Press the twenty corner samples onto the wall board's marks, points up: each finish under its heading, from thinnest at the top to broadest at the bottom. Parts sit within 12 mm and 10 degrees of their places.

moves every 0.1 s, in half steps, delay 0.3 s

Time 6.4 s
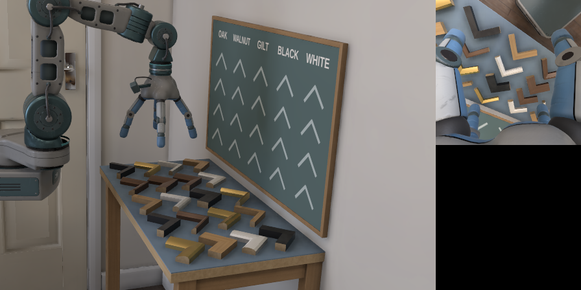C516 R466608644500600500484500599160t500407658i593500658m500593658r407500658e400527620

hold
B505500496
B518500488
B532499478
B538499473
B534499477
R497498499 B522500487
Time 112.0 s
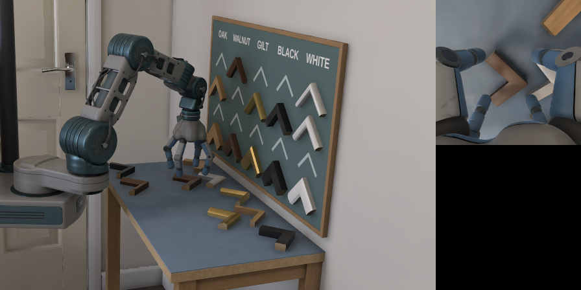C516 R484653710499600500592501462099t500441658i559500658m500559658r442500658e444557659

R498512501500502500500
R496524501
R498536501
R500534500
R499520498
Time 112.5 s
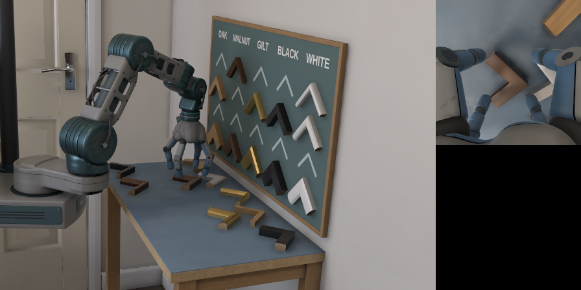C516 R484654711499600500592501461099t500441658i559500658m500559658r442500658e444558659

hold
hold
hold
R500498500t500506500i494500500m500494500r506500500
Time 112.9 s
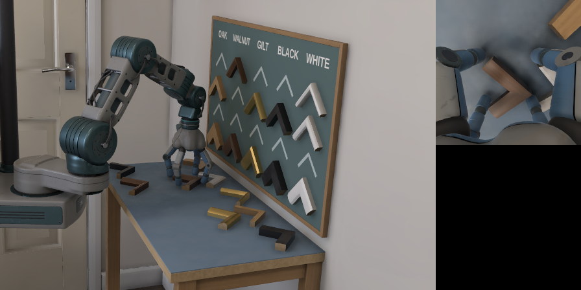C516 R484661711499600500592501461099t500441658i559500658m500559658r442500658e446559661

R500496500t500512500i488500500m500488500r512500500
Rt500512500i488500500m500488500r512500500
Rt500501500i498500500m500498500r502500500
Rt500503499i496500499m500492498r504500499
R500496500t500507498i491500498m500485497r509500498
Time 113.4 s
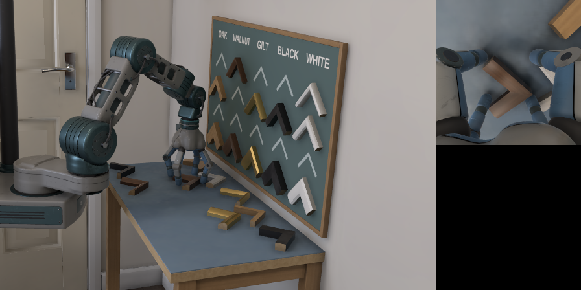C516 R483660711499600500592501461089t500447658i554500658m500555658r446500658e446559661

R500486500t500510498i487500497m500483497r513500497
R503472501501500497500t500510498i490500498r510500498
R510460504507500484500t500514498i491500498m500481496r509500498
R518452508510500472500
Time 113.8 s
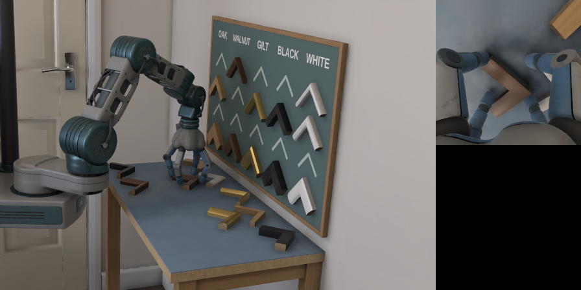C516 R483660711499600500592501461085t500448657i544500657m500552658r456500657e445559661

R520448507514500464500
R522450506516500464500
R521456504516500464500
R519462505513500462500
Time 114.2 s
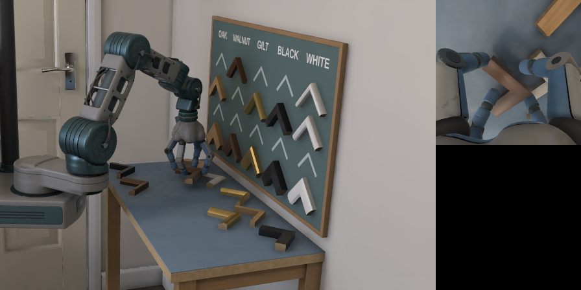C516 R487651712512599506592491461084t500449657i534500654m500553658r466500654e438554655

R518468508513500462500
R518472508515500462500
R519474503515502462500e472500483
R517474504515502462500
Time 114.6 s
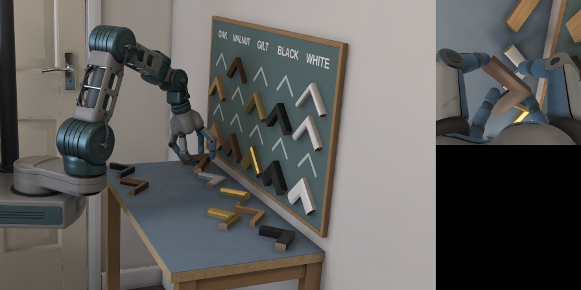C516 R492642713538591516587471459084t500449657i533500654m500553658r467500654e431551649

R514474503516500464500
R513476506514500464500
R512474504513500462500
R510472504515500462500
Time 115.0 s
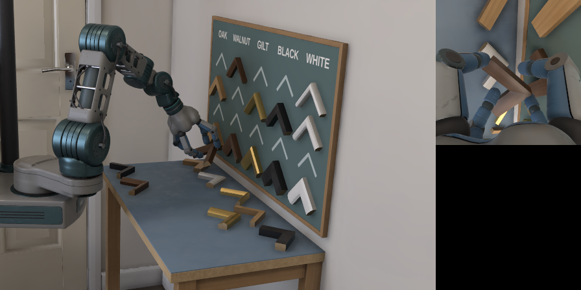C516 R496636715561575525576454454084t500449657i533500654m500553658r467500654e426550646

R512470502515500462500
R511470500516502464500
R512470502516502464500
R512468504515500462500
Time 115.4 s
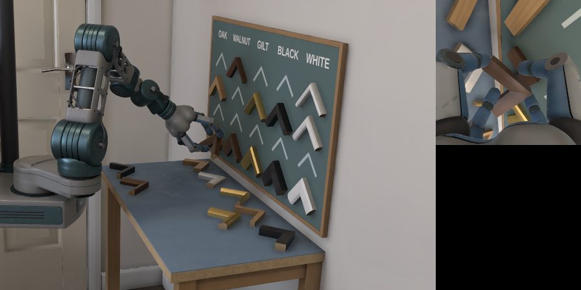C516 R499630716576557531564442450084t500449657i533500654m500553658r467500654e424551648

R517468506513500462500
R525466509515500462500
R535466512515502462500
R538470513514502464500
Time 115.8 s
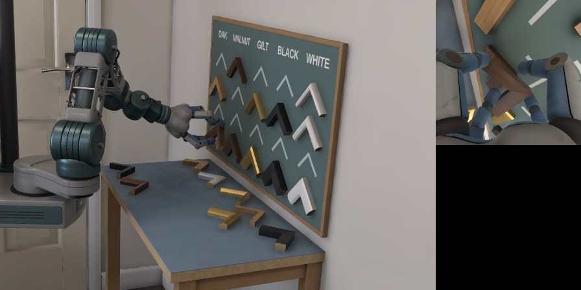C516 R502622716589528536545432442084t500449657i533500654m500553658r467500654e422556657

R527482508508500477500
R512494502504500490500
hold
hold
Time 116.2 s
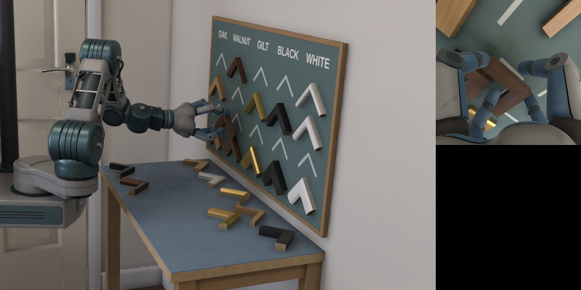C516 R509615719593502537527429435084t500449657i533500654m500553658r467500654e424565667

hold
R515502505501504502500
R528502510501506504500
R529502512
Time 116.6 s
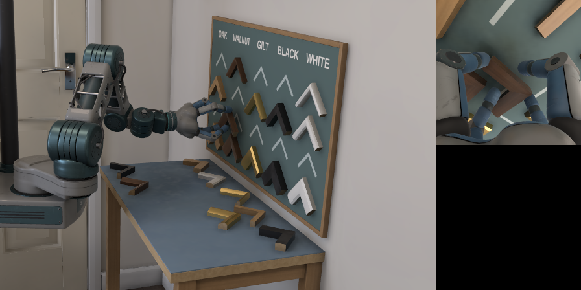C516 R509614719593499537526429434084t500449657i533500654m500553658r467500654e425566667

R521500509
R512500504
hold
hold
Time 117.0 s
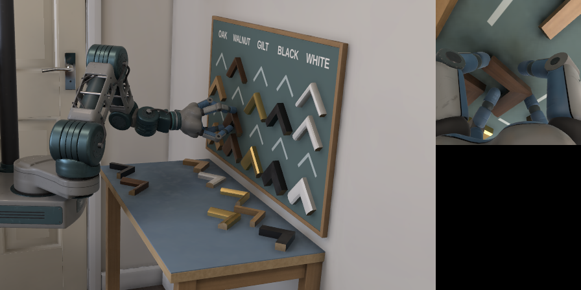C516 R514615721594500534525430433084t500449657i533500654m500553658r467500654e427566669

hold
Rt500506499m500490499
R503500501t500501500m500501500
Rt500498500i502500500m500502500r498500500
R500500500t500496500i505500500m500504500r495500500
R484500491t500489500i518500502m500509500r482500502
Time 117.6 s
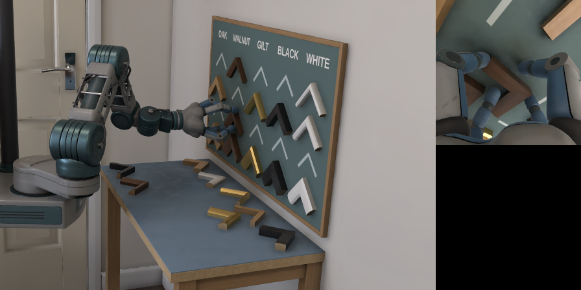C516 R514615721594500535525430433085t500449657i533500654m500553657r467500654e428566669

R462502487501500502500t500488500i521500503m500510500r478500503
R448512489495500515500t500495500i519500502m500504500r481500502
R444526499490500528500t500501500i511500501m500498500r488500501
R443534508486500536500i506500501m500496500
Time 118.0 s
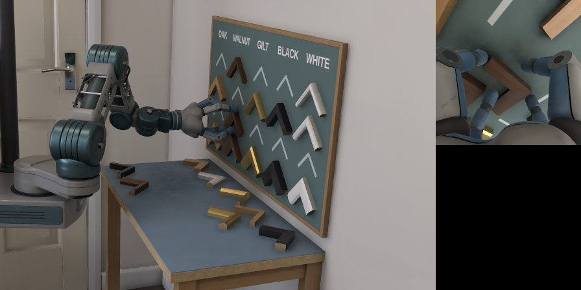C516 R511615720594501535526430433103t500439657i547500656m500561658r453500656e425566668

R441534513485500538500t500502500
R439534516485500538500
R438534516485498538500t500501500
R433532516485498538500
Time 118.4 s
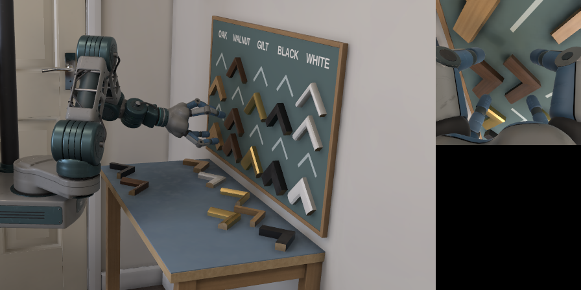C516 R499622720591525534541432439101t500440657i558500657m500560658r442500657e420558661

R432530514485498538500
R433530516485500538500
R433528516485500538500
R432528514485500538500
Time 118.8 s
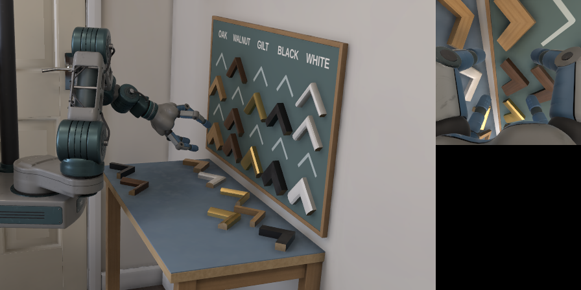C516 R485629724580551531559440446099t500441657i559500658m500560658r442500657e418553655

R430526513484498536500
R428524514485500538500
R427524512485500538500
R427524512485500538500
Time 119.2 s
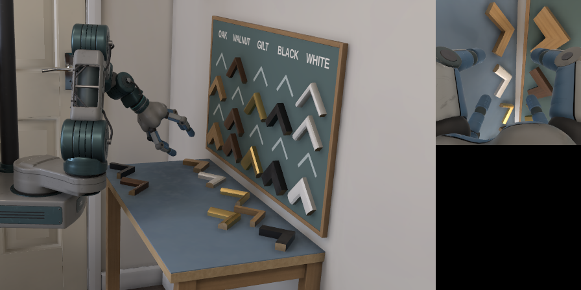C516 R472635726566571526572450452099t500441657i559500658m500560658r442500657e418551654

R427522512485500538500
R426522510485500538500
R425524511485500538500
R426528510485500538500
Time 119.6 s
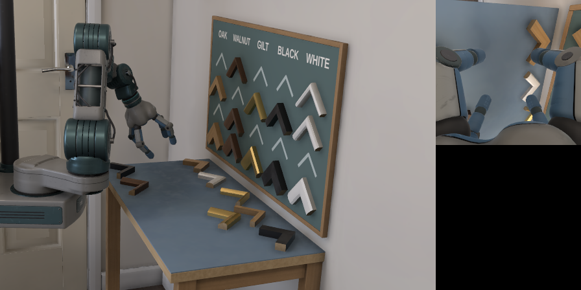C516 R456640728545588517584466457099t500441657i559500658m500560658r442500657e419551655

R428532509487500538500
R433540505487500538500
R441544504486500536500
R467530503491500525500
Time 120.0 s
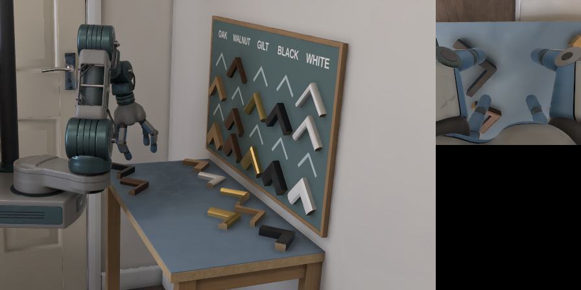C516 R437647730517598506591487460099t500441657i559500658m500560658r442500657e422553661

R489512500
hold
hold
hold
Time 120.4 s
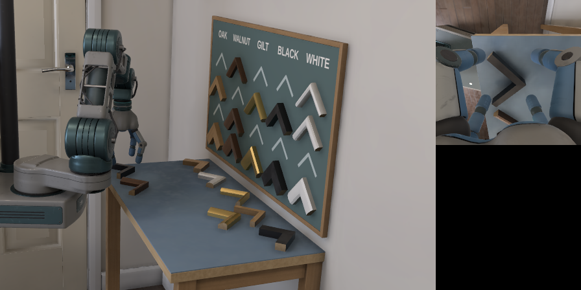C516 R428653731500600500592500461099t500441657i559500658m500559658r442500657e424555666

hold
R501514502
R501528502
R500534500
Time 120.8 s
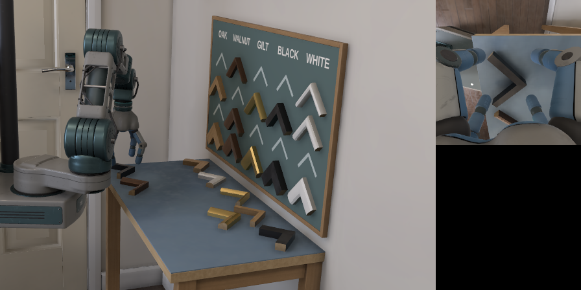C516 R429653731499600500592501461099t500441657i559500658m500559658r442500657e425555666

R500532500
R500520500
hold
hold
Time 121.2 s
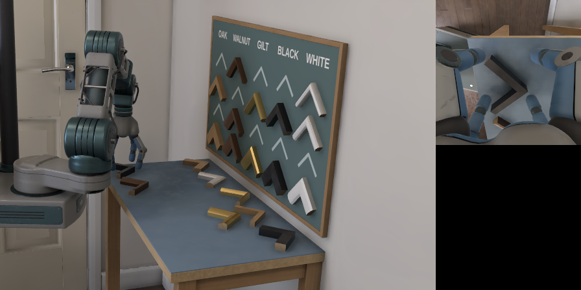C516 R429658731499600500592501461099t500441657i559500658m500559658r442500657e425557668

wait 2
R499500498t500506500i494500500m500494500r506500501
R499498498t500512500i488500500m500488500r512500501
Rt500512500i488500500m500488500r512500500
Rt500501500i498500500m500498500r502500500
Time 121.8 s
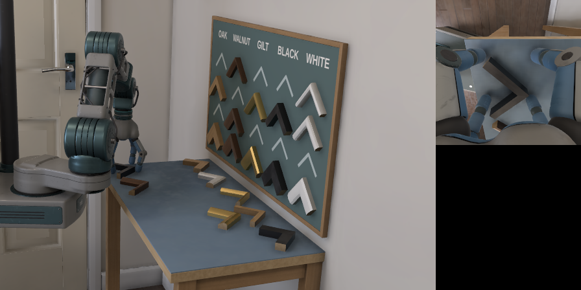C516 R429660731499600500592501461099t500441657i559500658m500559658r442500657e425557669

Rt500503499i496500499m500493499r504500499
R500498500t500507499i491500498m500486498r509500498
R500486500t500510498i487500497m500483497r513500497
R503472497502500499500
R524462484506500489500t500514498i490500498m500480496r509500498
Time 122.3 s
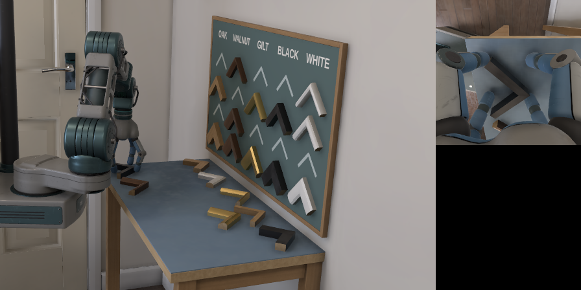C516 R429660731499600500592501461086t500448657i548500657m500554658r452500657e425557669

R549456472508500477500
R565452459510500472500i496500499
R574452453511500470500
R576454448511500470500
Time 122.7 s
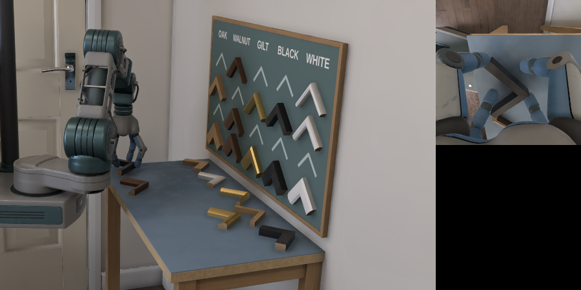C516 R432654729505600503592497461084t500449657i535500655m500553658r465500655e423554662

R579452445510502470500
R580452442510502470500
R580450442511500470500
R580450442511500470500
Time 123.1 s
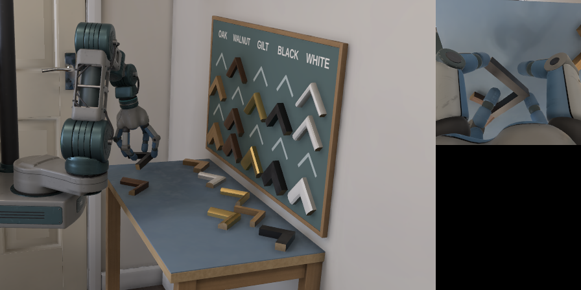C516 R445645721522597511590484460084t500450657i532500654m500553658r467500654e422550650

R580448442511500470500
R579448440510502470500
R579446440510502470500
R579446440511502470500
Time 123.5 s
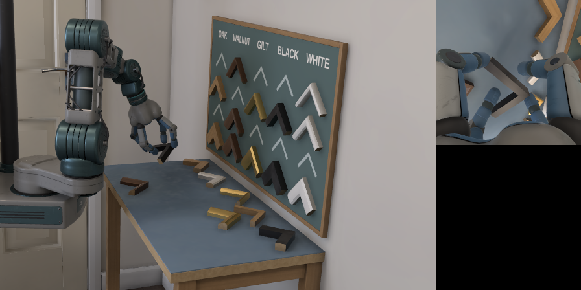C516 R465633707544588519584467457084t500450657i532500654m500553658r467500654e418546631

R577444439511500470500
R574442438511500470500
R575442440511502470500
R575442440511502470500
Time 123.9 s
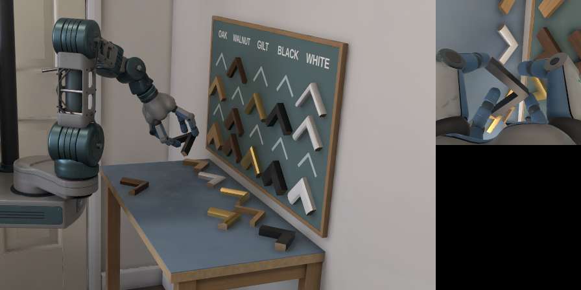C516 R482622695562575526575454454084t500450657i532500654m500553658r467500654e414546619

R572442439511500470500
R570440437512500471500
R570438437512500471500
R570438439511500470500
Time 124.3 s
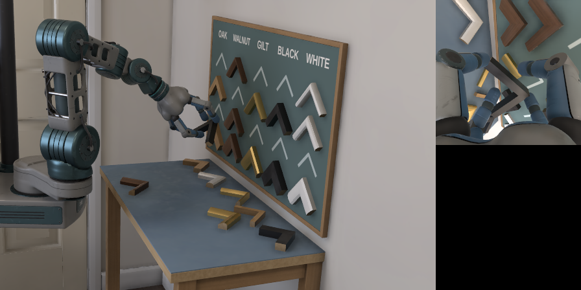C516 R498609682576557530564442449084t500450657i532500654m500553658r467500654e407546610

R570438437511500470500
R568438438512500471500
R566438439512500471500
R565440442512500471500
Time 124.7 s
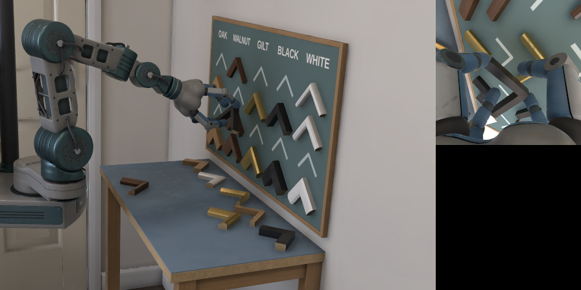C516 R511597671585540534553435445084t500450657i532500654m500553658r467500654e402547609

R565442446513500469500
R564444455513500469500
R559452463510500472500
R537470479508500482500
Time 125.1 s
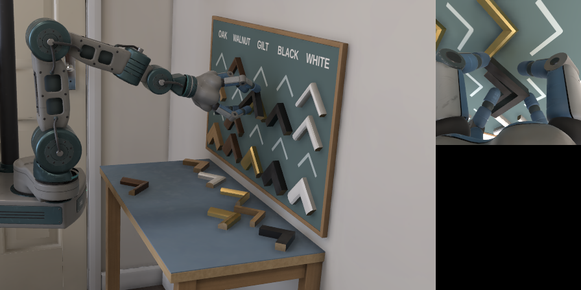C516 R525584658591519536539431439084t500450657i532500654m500553658r467500654e402546611

hold
hold
hold
hold
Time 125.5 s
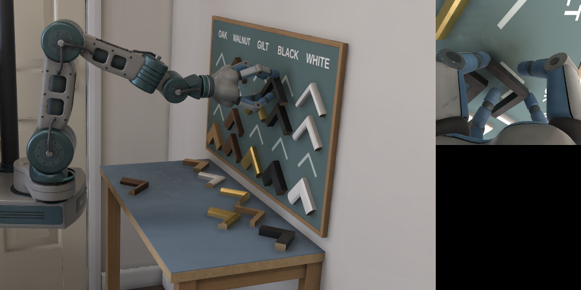C516 R537573650593499537525429434084t500450657i532500654m500553658r467500654e411547612

R500500500
R503500501
R513498506498502501500
R525498514497502503500
R529498514497502503500
